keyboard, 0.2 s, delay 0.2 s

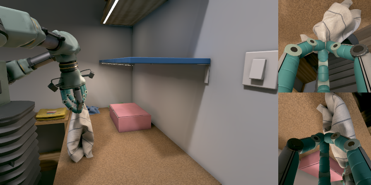R -234 179 647, 10 98 14, -66 -4 75, 0, tips 0 -8 147, 6 3 147, -7 3 147. L -269 179 754, 15 99 0, 31 -5 -95, 0, tips 0 10 144, 8 -2 144, -2 -4 142. Base. Camera 385, 0 17 99, 100 -1 0

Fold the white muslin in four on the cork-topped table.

L> a1 f1 w2 z12
